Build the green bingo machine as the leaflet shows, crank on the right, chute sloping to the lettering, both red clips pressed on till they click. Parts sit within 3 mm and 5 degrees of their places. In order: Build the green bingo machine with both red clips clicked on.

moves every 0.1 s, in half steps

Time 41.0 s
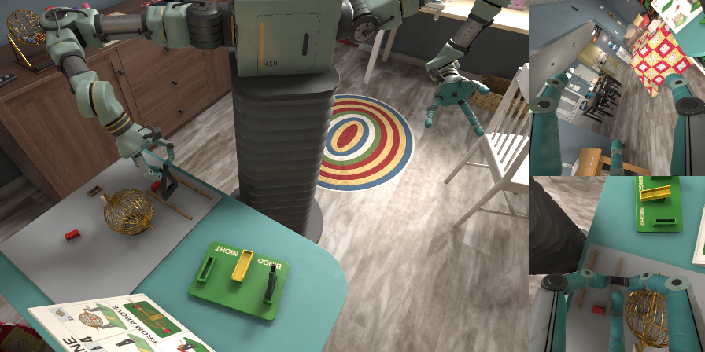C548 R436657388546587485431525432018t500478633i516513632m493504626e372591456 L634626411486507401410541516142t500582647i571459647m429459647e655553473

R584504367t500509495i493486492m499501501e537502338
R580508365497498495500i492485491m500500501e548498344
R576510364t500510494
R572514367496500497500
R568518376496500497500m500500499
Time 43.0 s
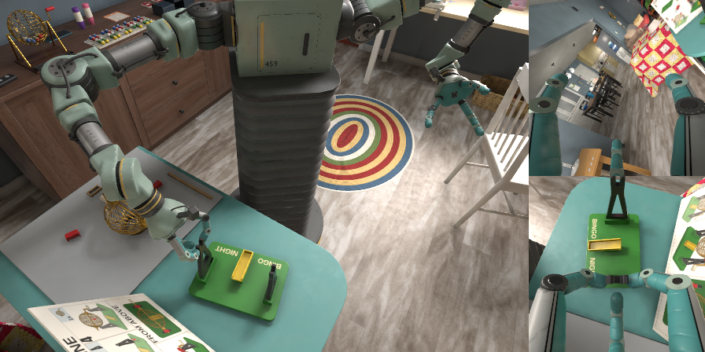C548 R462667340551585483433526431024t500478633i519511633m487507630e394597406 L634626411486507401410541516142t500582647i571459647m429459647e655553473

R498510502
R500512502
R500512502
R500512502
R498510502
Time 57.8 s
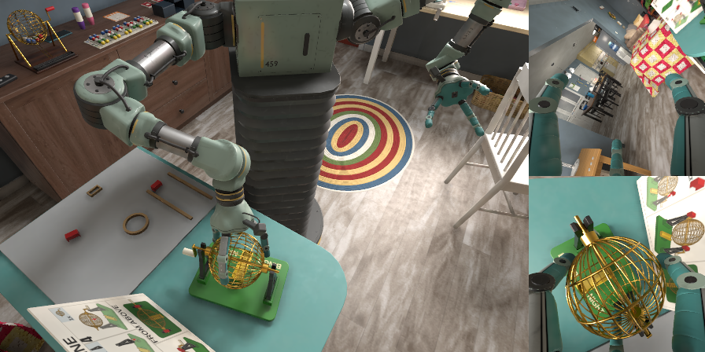C548 R485667334504590458403494478124t500428648i561534648m440534648e420594385 L634626411486507401410541516142t500582647i571459647m429459647e655553473

hold
R498500502t501513502i485489502m514491502
Rt500504501i495496501m505497501
Rt500499500i501500500m499500500
Rt500498500i502501500m498501500
Rt500497500i502501500m497501500
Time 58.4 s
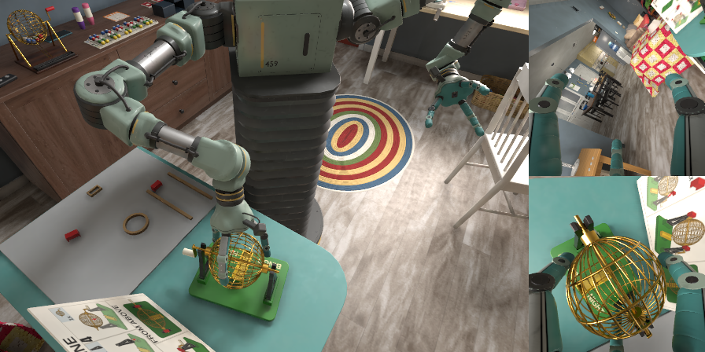C548 R485668333504591458403494478128t500426647i563535647m438535648e420595385 L634626411486507401410541516142t500582647i571459647m429459647e655553473

Rt500496500i503502501m496502501
Rt500495500i504503500m496503500
Rt500497499i504503499m496503499
R498496502i501502499
Rm498502499
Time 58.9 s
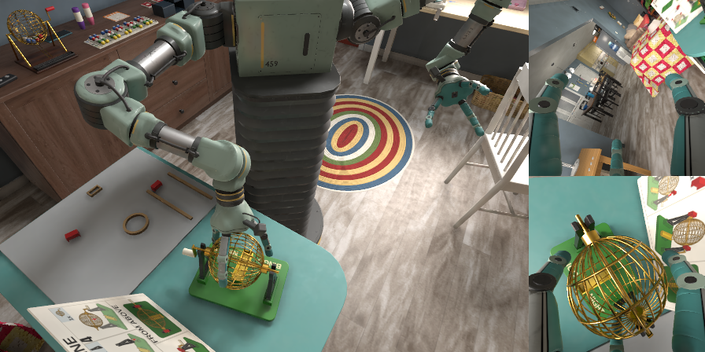C548 R485668334504591458403494478140t500421647i568539647m433538647e420595385 L634626411486507401410541516142t500582647i571459647m429459647e655553473

Ri500501500
R497490506
R496482509
R497468516
R496458522
R495446526
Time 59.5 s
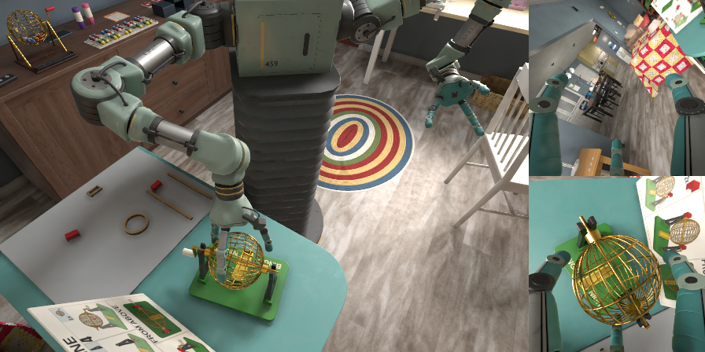C548 R484664335504590458403494478142t500421646i568539647m432539647e419592385 L634626411486507401410541516142t500582647i571459647m429459647e655553473

R495442528
R495446526
R496454522
R497466518
R498476512
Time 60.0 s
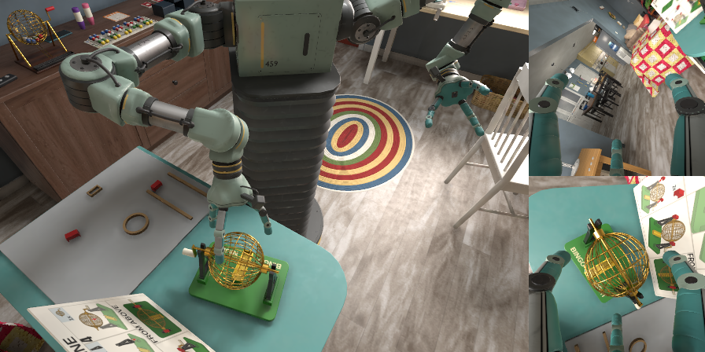C548 R484654340504590458403494478142t500421646i568539647m432539647e416585387 L634626411486507401410541516142t500582647i571459647m429459647e655553473

R497486507
hold
hold
hold
R494482509t500505500i497498500m503498500
R485466517500504500500t500513500i490494500m510495500
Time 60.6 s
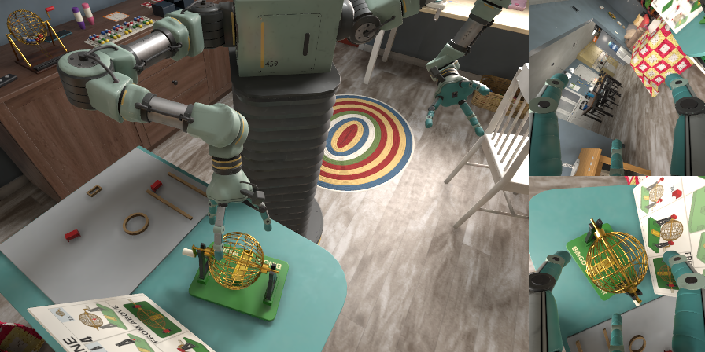C548 R484652341504591458403494478141t500421646i568539647m432539647e416584387 L634626411486507401410541516142t500582647i571459647m429459647e655553473

R457450524503512496500m509495500
R424450526505522495500t500509500i491495499m509495499
R384468521506534491500t500505500i491495499m509495499
R357490514506542489500t500504500i490495500m509495500
R341514503507548487500t500505500i489494500m510494500
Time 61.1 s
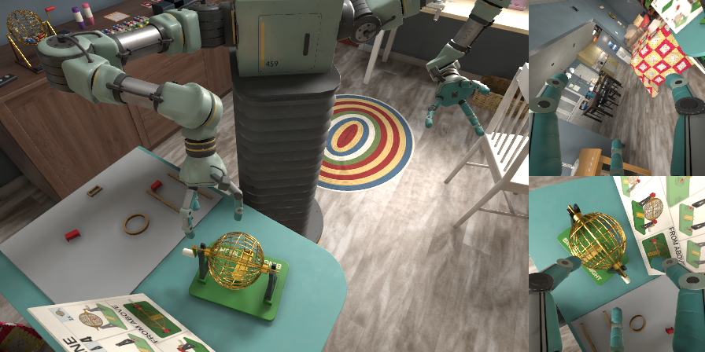C548 R467644346501592460400499495107t500437647i552530646m448530646e402581398 L634626411485507401410541516142t500582647i571459647m429459647e655553473

R338528498508552487500t500506500i489494500m511494500
R342538505508556487500t500508500i490494500m510494500
R348544520509560485500t500508500i490494500m510494500
R359550549511566484500t500508500i490494500m510494500
R370554573512572480500t500508500i490494500m510494500
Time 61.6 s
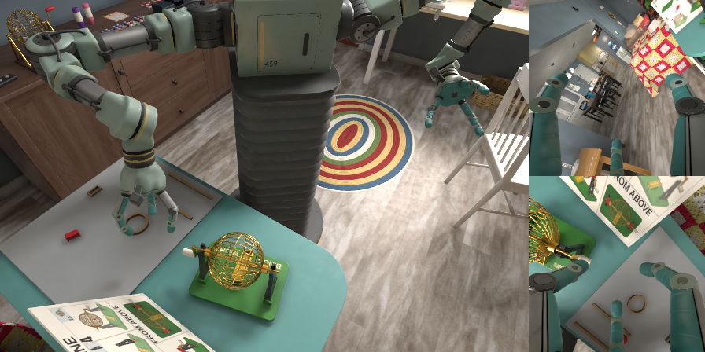C548 R436651348496594466406508532080t500446647i539523647m461523647e385588417 L634626411486507401410541516142t500582647i571459647m429459647e655553473

R393558602516576479500t500509500i496497500m505497500
R416556621516578479500t500512500i496497500m504497500
R442554638518576481500t500512500i497498500m504498500
R459552645517574483500t500501500m503498500
R472550651519570485500t500505498i489494497m511494497
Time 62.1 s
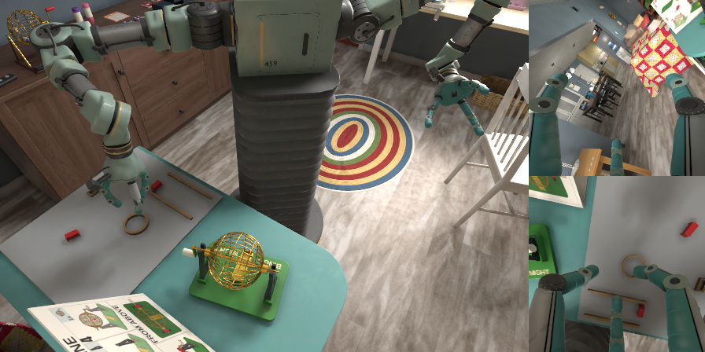C548 R416665375495598481444513582055t500462647i530517647m470517647e375592440 L634626411486507401410541516142t500582647i571459647m429459647e655553473

R478550650519570485500t500502500i498499500m502499500
R483550647521568488500t500510498i492496497m508496497
R484552639518564489500t500501501i504503501m496502501e488498583
R487550622518554493500t500501500m496502501e493500568 Le498500498
R489548600513544494500t500499501i505503502
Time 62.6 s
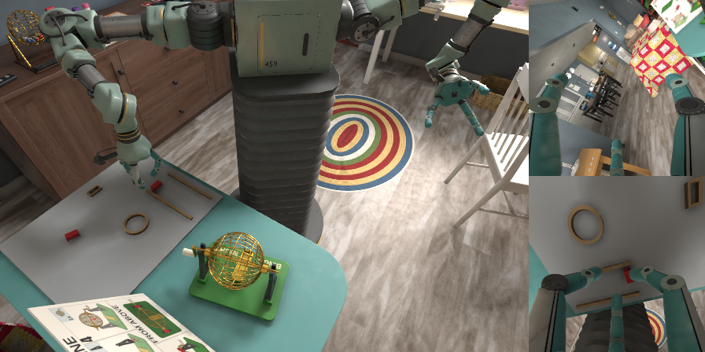C548 R413676406499600496491504599047t500466646i527516646m474515646e372592460 L634626411486507401410541516142t500582647i571459647m429459647e655553473

R494538566509530498500
R494532542506520499500
R498520520
hold
hold
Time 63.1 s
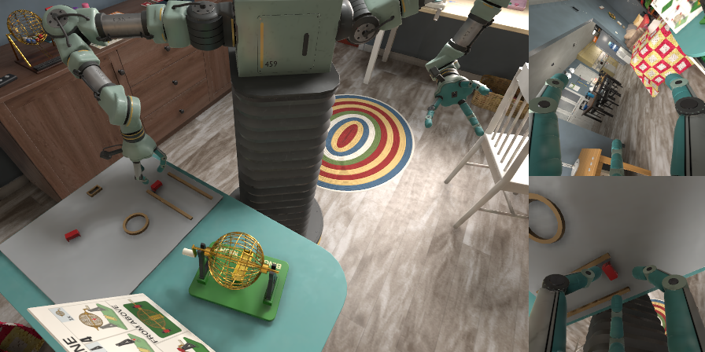C548 R412683416499600501506499600051t500467647i529517647m471516647e372592463 L634626411486507401410541516142t500582647i571459647m429459647e655553473

R500498502
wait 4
R502498500
hold
hold
R500498502
hold
hold
R500506502
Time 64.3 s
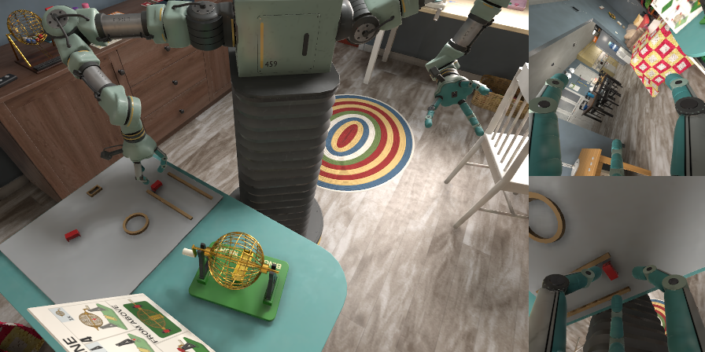C548 R412683416499600501506499600051t500467647i529517647m471516647e372592463 L634626411486507401410541516142t500582647i571459647m429459647e655553473

R500516502
R500530502
R500538502
R500542502498500498500
R500540502
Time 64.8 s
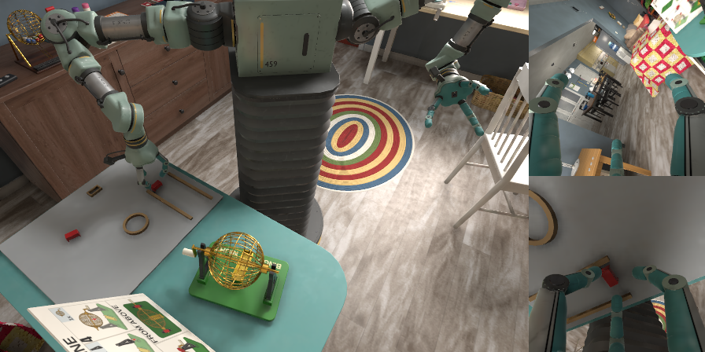C548 R412689416500600501506499600051t500467647i529517647m471516647e372593459 L634626411486507401410541516142t500582647i571459647m429459647e655553473

R500532502
R500522502
R500512502
hold
hold
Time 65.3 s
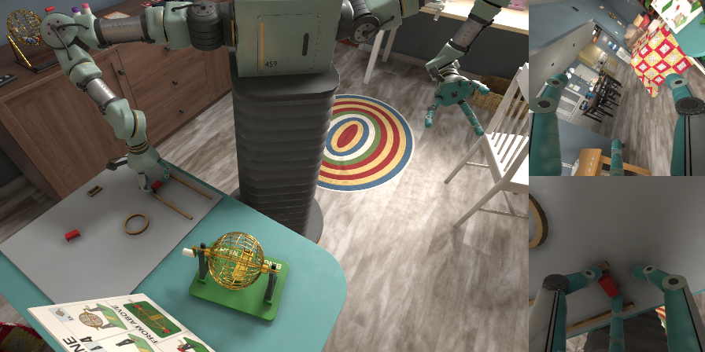C548 R412694415500600500506500600050t500467646i529517647m471516647e372594457 L634626411486507401410541516142t500582647i571459647m429459647e655553473

hold
Rt500508500i493495500m507496500
Rt500501500i498498500m502499500
Rt500507498i491495497m509495497
Rt500513496i485491494m515491494
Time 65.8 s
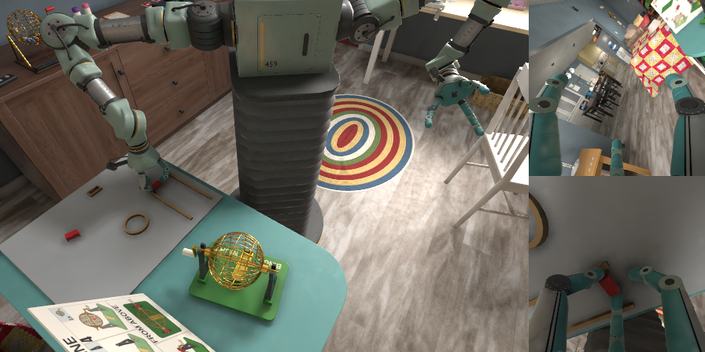C548 R412694416500600500506500600038t500471646i523513645m477513645e372594457 L634626411486507401410541516142t500582647i571459647m429459647e655553473

Rt500517494i481489491m519489491
Rm515490493
R500494502t500514495i492495496m513486493
R500488502i497498500m510483494
R500480502i499500501m508483494
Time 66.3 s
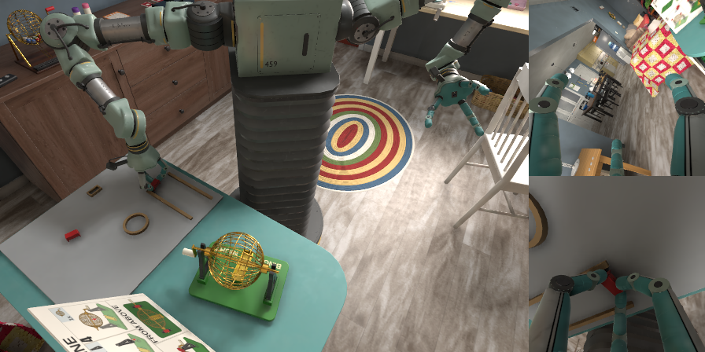C548 R412693416500600500506500600020t500475645i507503639m485516644e372594457 L634626411486507401410541516142t500582647i571459647m429459647e655553473

R500470502m508482493
R500464502
R500462502i499500499m508481493
R500468502
R500476502
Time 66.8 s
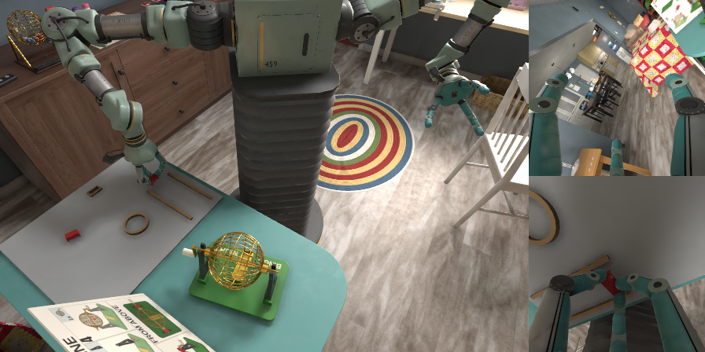C548 R412687416500600500506500600020t500475646i506503639m483515645e372592461 L634626411486507401410541516142t500582647i571459647m429459647e655553473

R500484502
Rt500515494m508481492
hold
hold
R503486493
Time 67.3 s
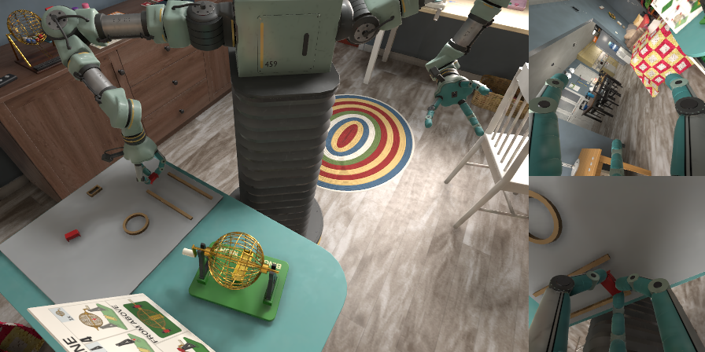C548 R412685416500600500506500600021t500475646i506504638m482514645e372592462 L634626411486507401410541516142t500582647i571459647m429459647e655553473

R508474481498498502500
R517462454491498502500
R526462428487498506500
R538466397480496507500
R546470376478496508500
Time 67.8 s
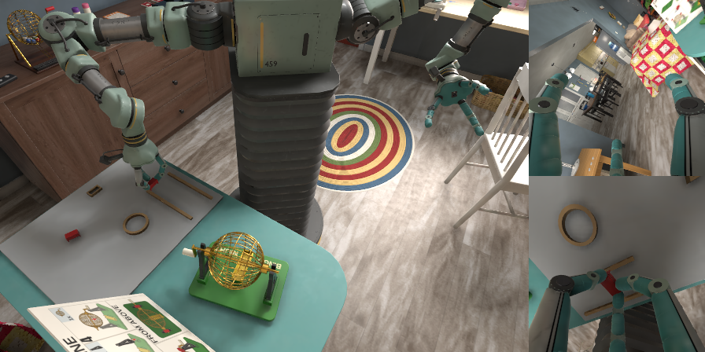C548 R417679402497600492504508600021t500475646i506504638m481514645e372593455 L634626411486507401410541516142t500582647i571459647m429459647e655553473

R550474365476494508500e524510382
R554476362476494508500m509481492e533504378
R558474364478494508500e542496376
R563470369482492507500e552494375
R572462375491492504500
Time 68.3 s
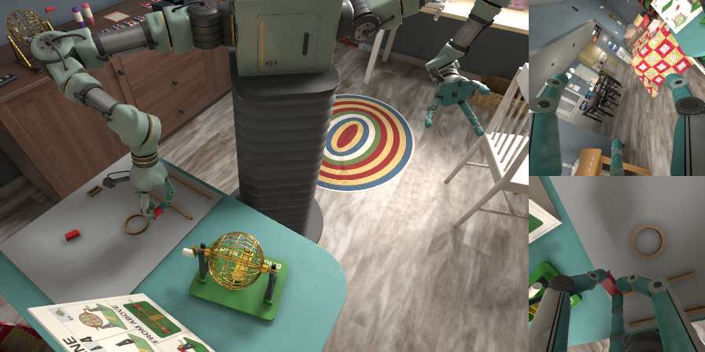C548 R428673371492597477498523597021t500474646i506504638m480513645e379594429 L634626411486507401410541516142t500582647i571459647m429459647e655553473

R581454381500488502500
R592444391509486498500
R597436404517484497500
R601432417522484494500
R599434429526484493500
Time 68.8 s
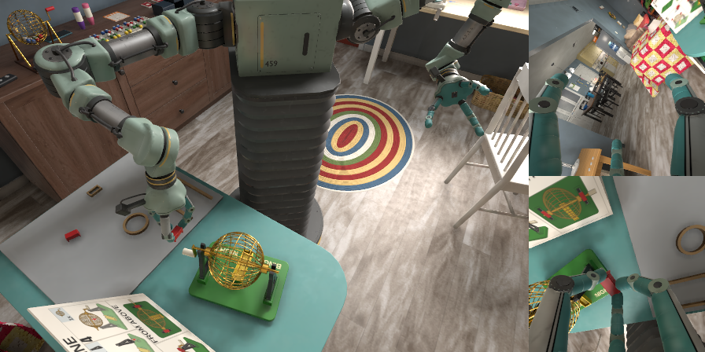C548 R446663350495599484489515598021t500475646i506504638m480513645e395589404 L634626411486507401410541516142t500582647i571459647m429459647e655553473

R590450442526486493500
R576466451522488492500
R553490467515492495500
R530506479509494496500
hold
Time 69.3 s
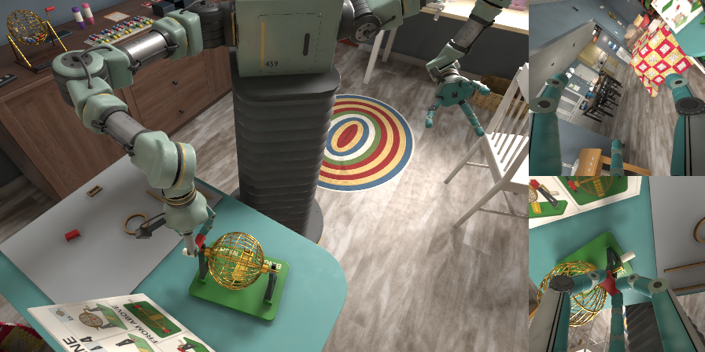C548 R462657340501600500481501598021t500475646i506504638m480513645e411586390 L634626411486507401410541516142t500582647i571459647m429459647e655553473

R500506498
hold
hold
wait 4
R497498504
hold
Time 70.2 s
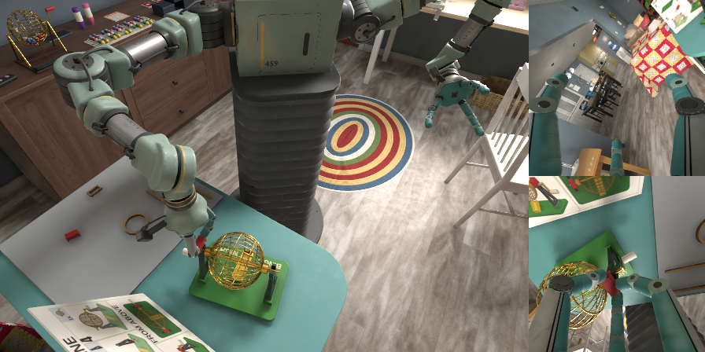C548 R462658340501600499481501598021t500475646i506504638m480513645e412587390 L634626411486507401410541516142t500582647i571459647m429459647e655553473

hold
R498498502
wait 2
R498500502
R497504504500502500500
R497506504
R499508504
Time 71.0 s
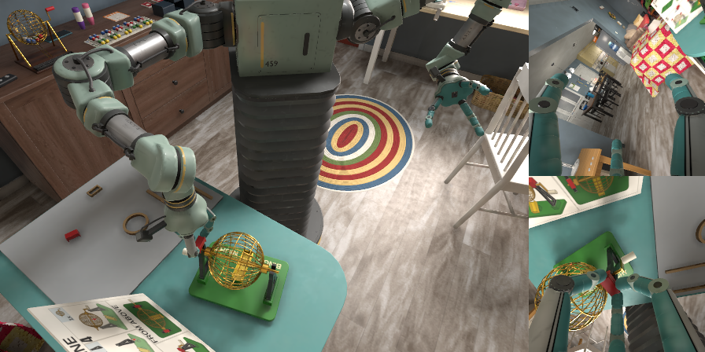C548 R461659340501600500482501598021t500475646i506504638m480513645e411587390 L634626411486507401410541516142t500582647i571459647m429459647e655553473

R499510504500502500500
R500510502
R498510502
R498510502
R497510504
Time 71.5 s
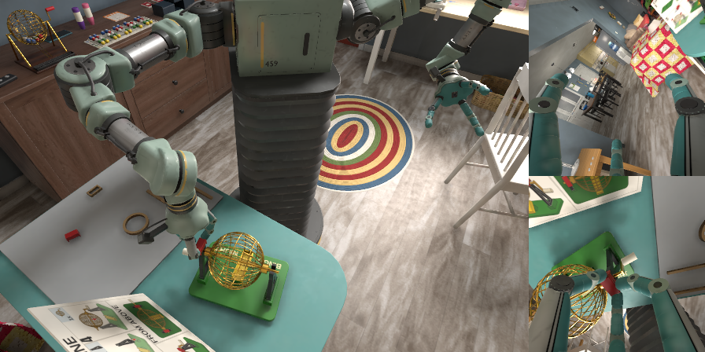C548 R462661340501600500482501598021t500475646i506504638m480513645e412589390 L634626411486507401410541516142t500582647i571459647m429459647e655553473

R497510504
R498508502
hold
hold
hold
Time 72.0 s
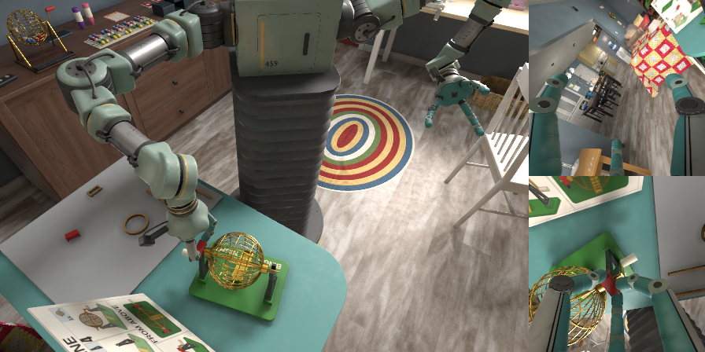C548 R461663340501600500483500598021t500475646i506504638m479513645e412590390 L634626411486507401410541516142t500582647i571459647m429459647e655553473

Rt500511496m511490495
R499500504t500504499m503495499
R499498504t500499500i501500500m499500500
R497496504t500498500i502501500m498500500
R498488502t500497500i503502501m497500500
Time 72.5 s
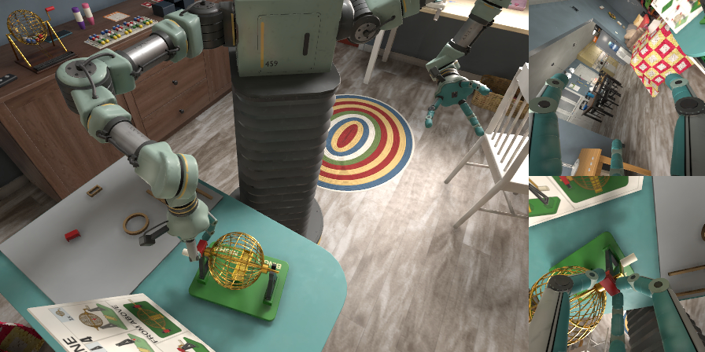C548 R461663340501600500483501598024t500473646i506504638m478514646e412590390 L634626411486507401410541516142t500582647i571459647m429459647e655553473

R498484502t500496500i504503501m496501500
R499478504t500494500i514508505m494502500
R500478508t500496500i516509506m496502500
R501480518t500499500i515508506
R503486527i510505503
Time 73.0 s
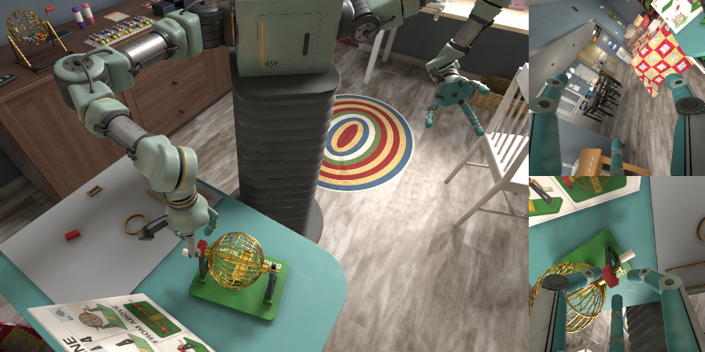C548 R462660342501600500483501598045t500467646i523514645m473516646e411588390 L634626411486507401410541516142t500582647i571459647m429459647e655553473

R504492535i506503502m499500500
R504498535
R503506527
R501512516
R500516508
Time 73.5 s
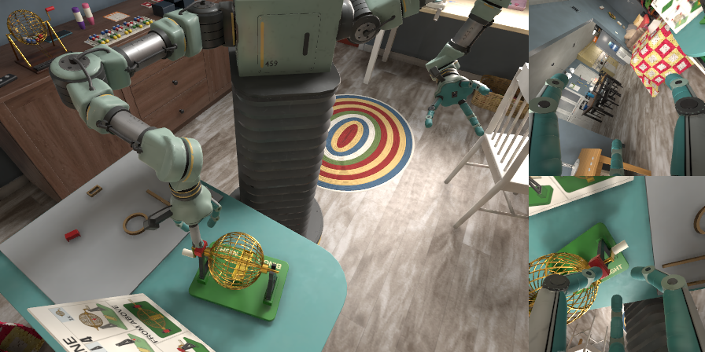C548 R463661347501600500483501598048t500468646i527516646m472516646e409588392 L634626411486507401410541516142t500582647i571459647m429459647e655553473

R499514504
R497516504
R497518504t500499501
R497518506
Rt500498502
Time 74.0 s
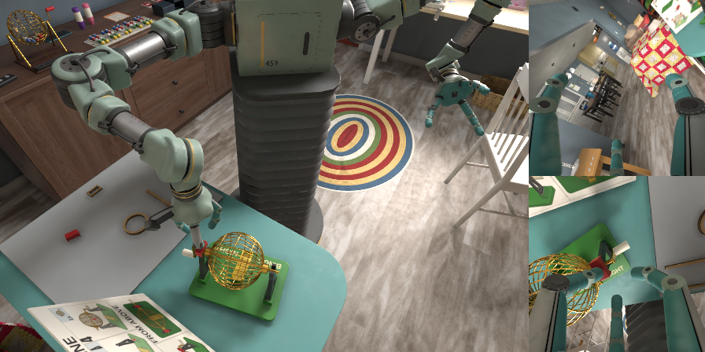C548 R463661347501600498483503598047t500469645i527516646m472516646e408589392 L634626411486507401410541516142t500582647i571459647m429459647e655553473

R497508506t500497502
R495500505
R495492505t500496502
R497484506t500496502
R497484504
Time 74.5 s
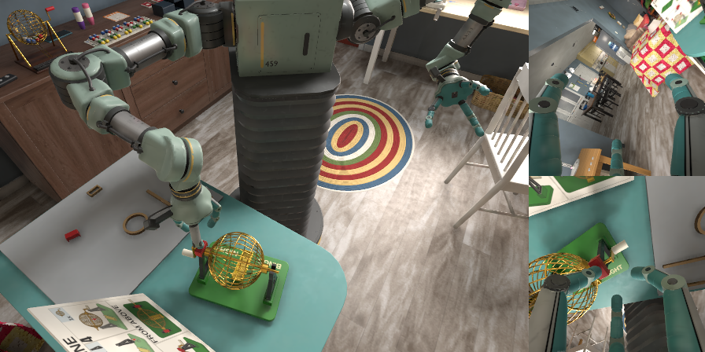C548 R463660347501600499483501598049t500466648i527516646m472516646e408588392 L634626411486507401410541516142t500582647i571459647m429459647e655553473

Rt500500501
Rt500502499
hold
hold
R487488504498504502500t500499499i502501500m499501500
R472482507496512501500
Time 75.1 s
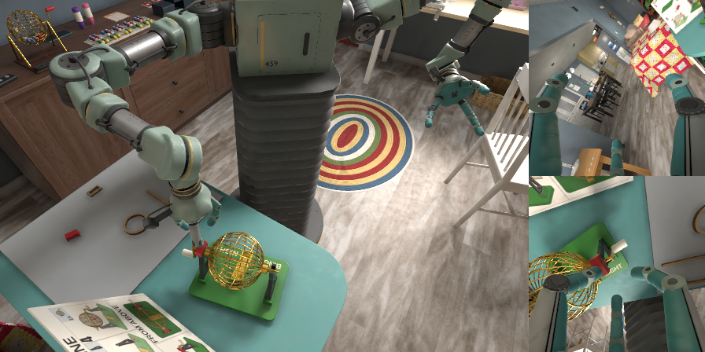C548 R463659347501600499483501599049t500467647i528516646m472516646e408587392 L634626411486507401410541516142t500582647i571459647m429459647e655553473

R441484511489528504500t500499500
R411498518483542505500
R382516523475556505500
R363530527471564505500
R354538528471570501500e414524598
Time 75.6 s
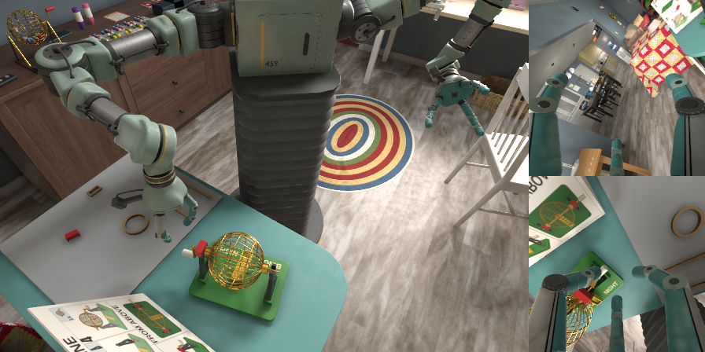C548 R444660351495599486514514598051t500466647i529517646m471517646e394589405 L634626411485507401410541516142t500582647i571459647m429459647e655553473

R352538527474572497500
R353538525481572492500
R350538527488572490500
R350536527495572485500
R349534527501574482500
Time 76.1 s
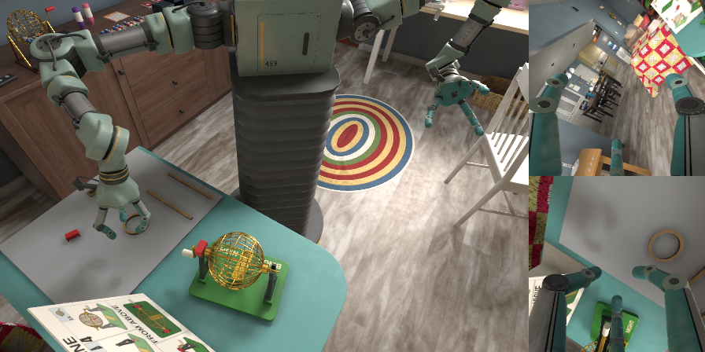C548 R412668356490597478563524574051t500466647i529517646m471517646e380593427 L634626411486507401410541516142t500582647i571459647m429459647e655553473

R349532525508576481500
R351532525514576480500
R357534524518574481500
R366534522517570483500
R386534519516560489500
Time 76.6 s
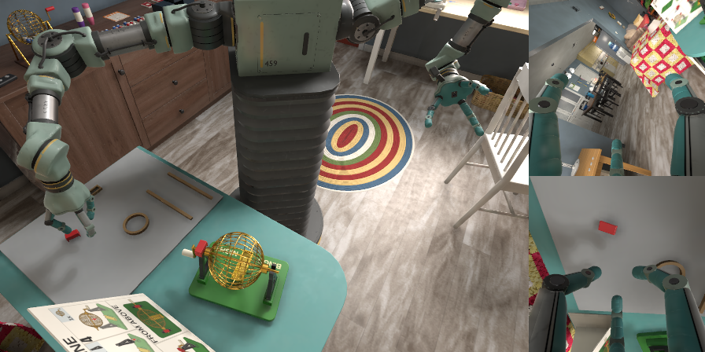C548 R380676362496600491595507530051t500466647i529517646m471517646e377595434 L634626411486507401410541516142t500582647i571459647m429459647e655553473

R409534518514548492500
R441532513509532496500
R464528509507518497500
R483516505502508500500
hold
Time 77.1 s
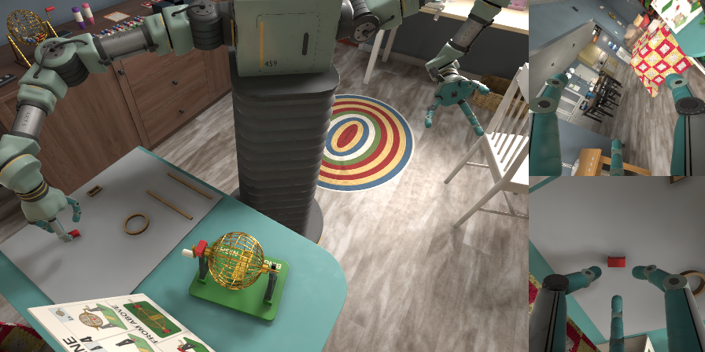C548 R367683365499600499600501507051t500466647i529517646m471517646e379598430 L634626411486507401410541516142t500582647i571459647m429459647e655553473

hold
hold
R502498502500500500500
hold
R502502500
R502508500e505498487
